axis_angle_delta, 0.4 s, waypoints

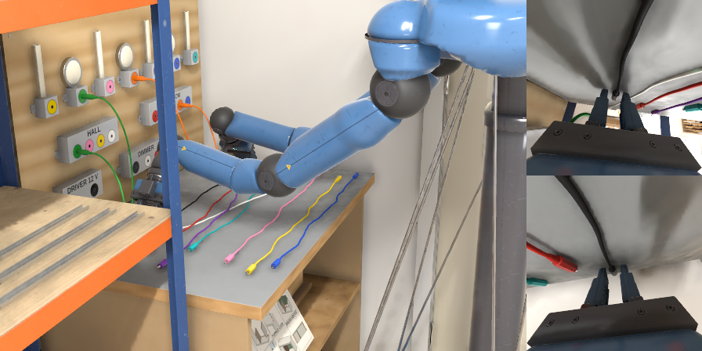R 667 -383 18, -2 -71 -70, 100 -2 0, 24. L 676 227 19, 4 71 -71, -100 6 0, 24. Base. Camera -216 1583 690, 37 -87 -32, -92 -39 -2

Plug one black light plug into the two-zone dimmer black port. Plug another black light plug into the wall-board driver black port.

right position: 0.0 0.0 0.0; gripper: 0.0
left position: 0.0 0.0 0.0; gripper: 0.0
base: 0.0 0.0 0.0
